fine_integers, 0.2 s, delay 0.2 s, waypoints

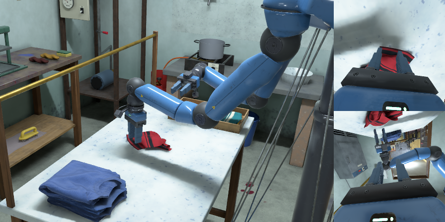R 515 -130 191, 17 96 -21, -98 17 1, 36. L 603 112 47, 0 0 -100, 84 -54 0, 41. Base. Camera -20 1340 759, 34 -86 -39, -92 -39 5
51485,-12999,19140,-12188,14584,9884,3650,60282,11177,4704,27519,15146,78,4110,0,0,0

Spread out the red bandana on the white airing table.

51504,-12930,19149,-12193,14588,9872,3650,60101,11296,3536,27521,15148,75,4110,-11,14,7
